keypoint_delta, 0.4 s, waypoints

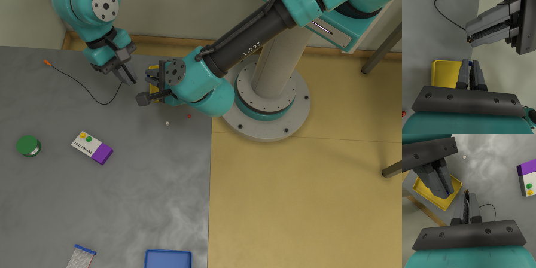R -143 631 421, 38 87 -32, -64 0 -77, 7. L -81 646 436, -67 49 55, 2 -73 68, 7. Camera 1533, 5 91 40, 100 -5 0

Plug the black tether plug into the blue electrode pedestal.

R500500500496500495505500505 L492471460499506494501496504
